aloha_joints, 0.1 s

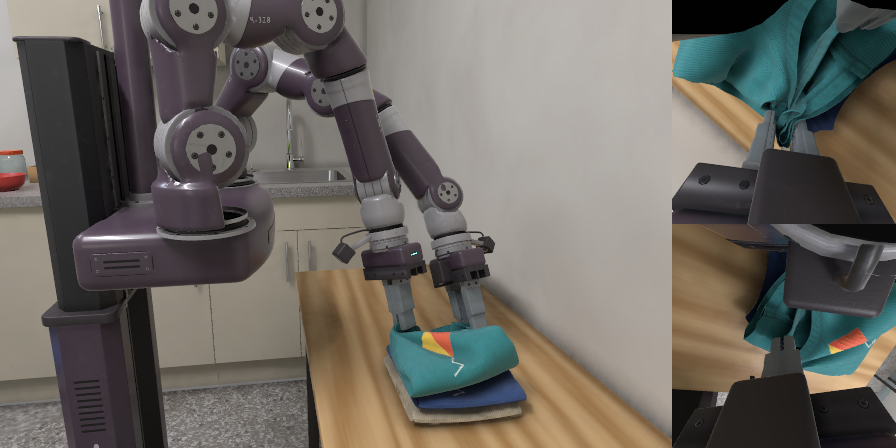R joints -21 -3 77 87 -47 22 31, 354 -145 87, 15 -23 -96, 53 -80 28, 3. L joints -32 37 59 44 44 26 -169, 472 -145 69, 13 -43 -89, -25 86 -45, 23. Torso joints 734. Base. Camera 149 -835 421, 13 96 -23, 99 -14 -1
[-0.556, 0.638, 1.033, 0.774, 0.764, 0.445, -2.954, 0.24, -0.359, -0.046, 1.337, 1.516, -0.820, 0.385, 0.547, 0.03, 0.734, 0.000, 0.000, 0.000]

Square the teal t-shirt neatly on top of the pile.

[-0.564, 0.628, 1.062, 0.733, 0.690, 0.460, -2.875, 0.24, -0.333, -0.008, 1.294, 1.521, -0.764, 0.364, 0.511, 0.03, 0.734, 0.000, 0.000, 0.000]
